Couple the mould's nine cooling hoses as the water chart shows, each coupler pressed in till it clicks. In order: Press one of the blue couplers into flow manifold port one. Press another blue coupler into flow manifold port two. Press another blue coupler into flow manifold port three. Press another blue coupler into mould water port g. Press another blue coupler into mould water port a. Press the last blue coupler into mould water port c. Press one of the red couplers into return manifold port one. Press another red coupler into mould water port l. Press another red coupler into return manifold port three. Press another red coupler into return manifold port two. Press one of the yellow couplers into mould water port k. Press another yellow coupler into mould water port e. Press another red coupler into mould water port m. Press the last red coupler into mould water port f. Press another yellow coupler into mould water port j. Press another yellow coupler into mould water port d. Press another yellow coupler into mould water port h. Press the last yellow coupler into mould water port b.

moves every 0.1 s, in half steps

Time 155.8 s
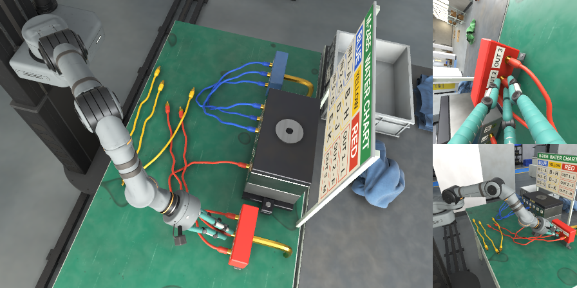C561 R523743308578559481451541423021e443656356

hold
R525496503
R524496501
R519496500
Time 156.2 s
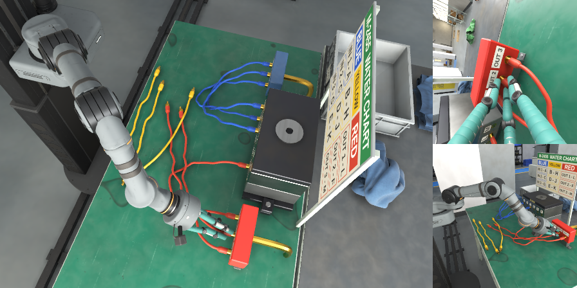C561 R523743308578559481451541423021e443657356

R512496500
R504498500
R498498501
R497498502
